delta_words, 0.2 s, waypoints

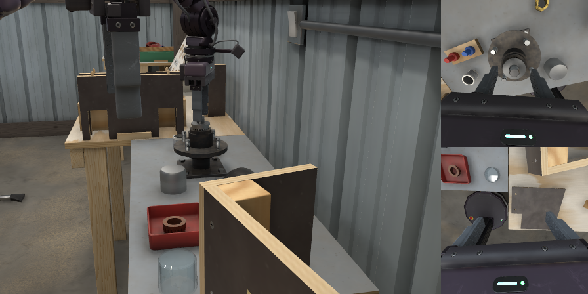R -98 82 426, 0 100 0, 31 0 -95, 110. L -45 239 991, 0 100 0, -16 0 -99, 58. Base. Camera 382, 0 31 95, 100 -1 0

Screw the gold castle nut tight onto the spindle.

R right 0 tipaway 0 L right 20 up 3 near 14 ccw 3 close 17 B499500500
